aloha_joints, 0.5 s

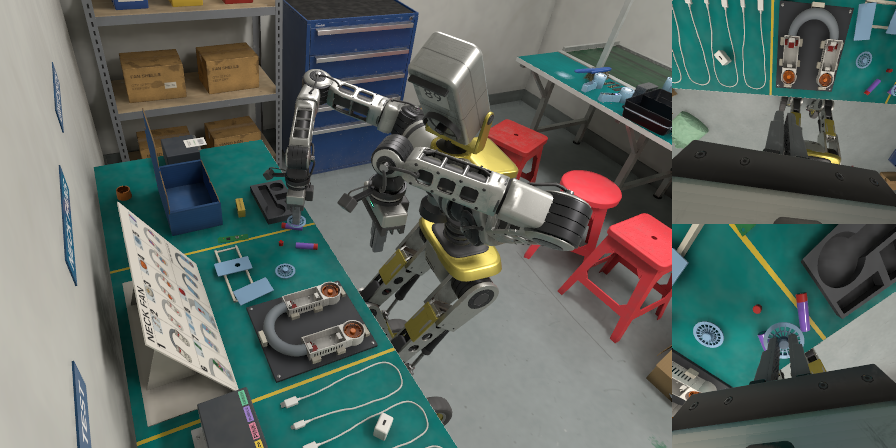R joints 103 40 -110 113 -85 76 -91, 396 -143 80, -1 0 -100, -33 -95 1, 14. L joints -11 131 39 112 136 -93 42, 328 258 332, 0 0 -100, 0 -100 0, 4. Torso joints 360. Base. Camera 653 898 983, -26 -71 -65, -96 28 8
[-0.197, 2.282, 0.686, 1.954, 2.367, -1.627, 0.731, 0.04, 1.792, 0.695, -1.921, 1.966, -1.484, 1.323, -1.580, 0.13, 0.360, 0.000, 0.000, 0.000]

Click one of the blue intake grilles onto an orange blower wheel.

[-0.198, 2.280, 0.685, 1.957, 2.365, -1.624, 0.733, 0.06, 1.752, 0.310, -1.856, 1.822, -1.451, 1.306, -1.392, 0.08, 0.361, 0.000, 0.000, 0.000]
